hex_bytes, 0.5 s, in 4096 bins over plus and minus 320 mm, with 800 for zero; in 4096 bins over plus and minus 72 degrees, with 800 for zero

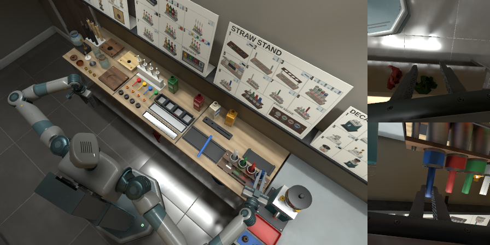R 412 1298 346, 46 15 87, -88 0 47, 16. L -675 1403 873, 0 100 0, -88 0 47, 55. Base. Camera 1488, -1 89 46, 100 2 0

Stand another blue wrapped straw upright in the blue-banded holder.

816800805800800800FFF800800800800800800918800800800
